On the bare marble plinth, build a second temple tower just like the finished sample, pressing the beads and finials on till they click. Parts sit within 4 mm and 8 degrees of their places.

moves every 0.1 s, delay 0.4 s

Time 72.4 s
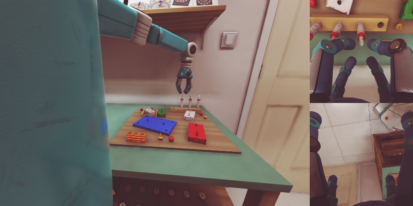C516 R591448166500600500450500586126t500427623i572500623m500572623r428500623e541415118 L541525399498600506425503434028t500521623i521500623m500480623r480500623e484461354 E560516

hold
hold
L498509500
L498520499500501499500
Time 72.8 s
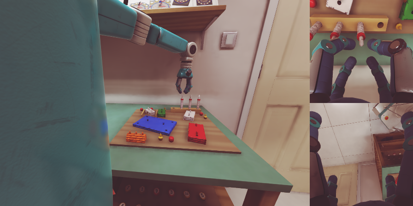C516 R591448166500600500450500586126t500427623i572500623m500572623r428500623e541415118 L541525398498600506425503434028t500521623i521500623m500480623r480500623e483460354 E560516

L499527499
L499529499
L500524499
L500516499
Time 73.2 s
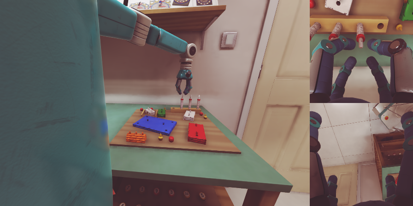C516 R591448166500600500450500586126t500427623i572500623m500572623r428500623e541415118 L540530398498600507424503435028t500521623i521500623m500480623r480500623e483462355 E560516

L500507499
hold
hold
hold
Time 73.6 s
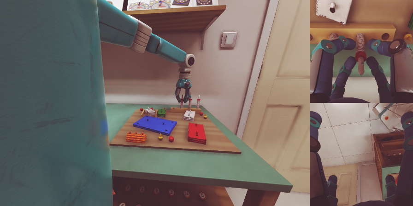C516 R591448166500600500450500586126t500427623i572500623m500572623r428500623e541415117 L540540398498600506424503435028t500521623i521500623m500480623r480500623e483468355 E560516

L499499500t500495500i495500500m500504500r505500500
hold
L499499500t500495500m500505500r505500500
Lt500495500i495500500m500505500r505500500
L499498500t500495500i495500500m500505500r505500500
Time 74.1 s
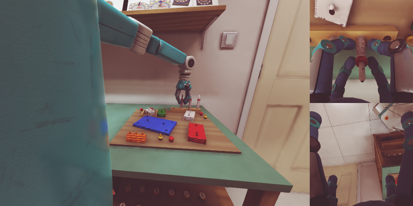C516 R591448166500600500450500586126t500427623i572500623m500572623r428500623e541415118 L540541398499600507424503435028t500521623i521500623m500480623r480500623e484468355 E560516

Lt500495500i495500500m500505500r505500500
Lt500495500i495500500m500505500r506500500
Lt500499500m500501500r506500500
Lt500495497i492500496m500508496r508500496
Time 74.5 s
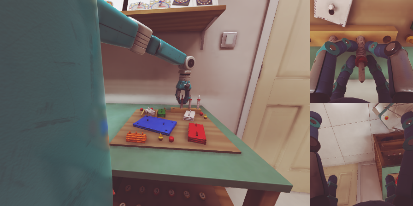C516 R591448166500600500450500586126t500427623i572500623m500572623r428500623e541415118 L540541398499600507424503435016t500514623i515500623m500485623r485500623e484468355 E560516

Lt500490494i485500491m500515491r514500491
Lt500486491i479500486m500520487r520500486
Lt500487492i481500487
Li481500488r519500488
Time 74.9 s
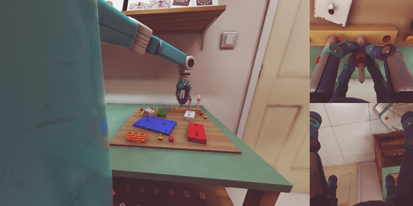C516 R591448166500600500450500586126t500427623i572500623m500572623r428500623e541415118 L540541398499600507424503435011t500512624i513500624m500487624r489500625e483468355 E560516

L500498500m500518489
L500494500
L500488499e500492499
L499478500e499485498
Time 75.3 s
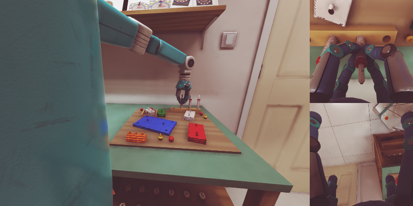C516 R591448166500600500450500586126t500427623i572500623m500572623r428500623e541415118 L540541398499600507424503435008t500510623i511500623m500489623r490500623e483468355 E560516

L496470499e494484500
L482468499e478481503
L466473498500499500500
L453484497
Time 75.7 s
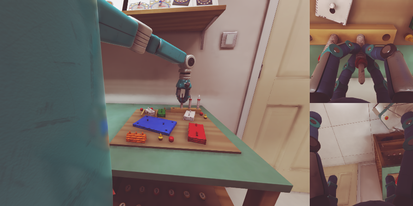C516 R591448166500600500450500586126t500427623i572500623m500572623r428500623e541415117 L540538398499600507424503435008t500510623i511500623m500489623r490500623e483465355 E560516

L448495497499499500500
L446500497
L446501497499499500500
L446500497499498500500
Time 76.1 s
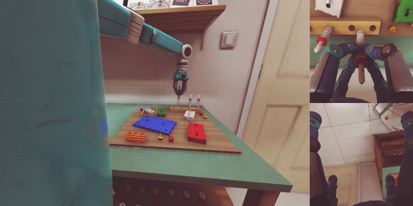C516 R591448166500600500450500586126t500427623i572500623m500572623r428500623e541415118 L531526398499600507425504434008t500510623i511500623m500489623r490500623e469457356 E560516

L446500497
L446500496499499500500
L446500497499499500500
L447500497499499500500
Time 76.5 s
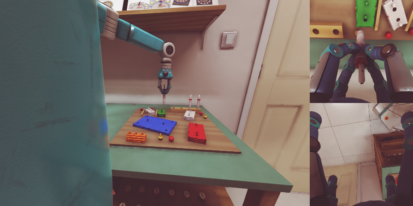C516 R591448166500600500450500586126t500427623i572500623m500572623r428500623e541415118 L508526396499600506426503433008t500510623i511500623m500489623r490500623e446455355 E560516

L447500497499499500500
L447500497499498500500
L447500497e465502478
L446500497499499500500e467506478
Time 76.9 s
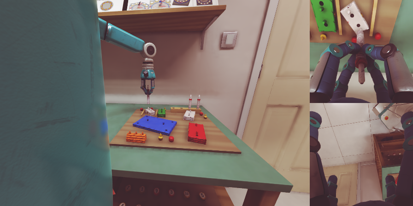C516 R591448166500600500450500586126t500427623i572500623m500572623r428500623e541415118 L484526395499600505427503432008t500510623i511500623m500489623r490500623e427455349 E560516

L446500497499499500500e470505477
L447501497e474503477
L447501497499499500500e476501476
L447500497499498500500e479503478
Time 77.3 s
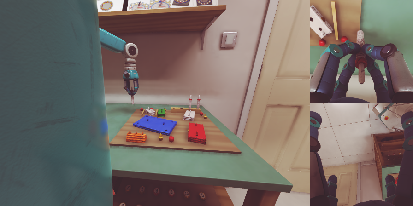C516 R591448166500600500450500586126t500427623i572500623m500572623r428500623e541415118 L461527394499600504428503431008t500510623i511500623m500489623r490500623e412456340 E560516

L446500497
L447500497
L447500498499499500500
L447501498499498500500
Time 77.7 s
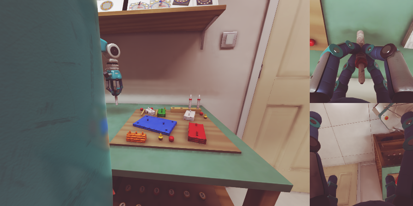C516 R591448166500600500450500586126t500427623i572500623m500572623r428500623e541415118 L438527393499600503429502429008t500510623i511500623m500489623r490500623e401457330 E560516

L447501497e489506486
L447500497500499500500e492503489
L446501497e497498494
L446501497499498500500
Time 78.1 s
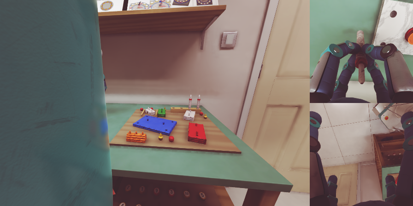C516 R591447166500600500450500586126t500427623i572500623m500572623r428500623e541415118 L415528391499600502431501428008t500510623i511500623m500489623r490500623e395457322 E560516

L447500498
L449501498
L454504498500499500500
L470510499
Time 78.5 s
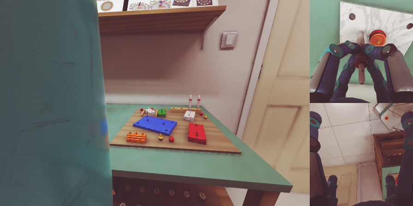C516 R591448166500600500450500586126t500427623i572500623m500572623r428500623e542415118 L392528390499600502432501427008t500510623i511500623m500489623r490500623e393458319 E560516

L486514500
L495509501
hold
Lt500488493m501518489r519500487
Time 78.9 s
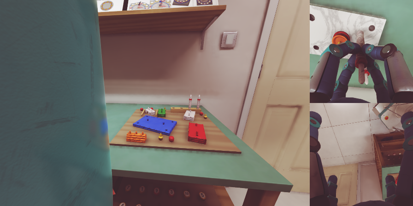C516 R591447166500600501450500586126t500427623i572500623m500572623r428500623e542415118 L371530389500600501433501425008t500510623i511500623m500489623r490500623e393463321 E560516

hold
hold
hold
L501500499
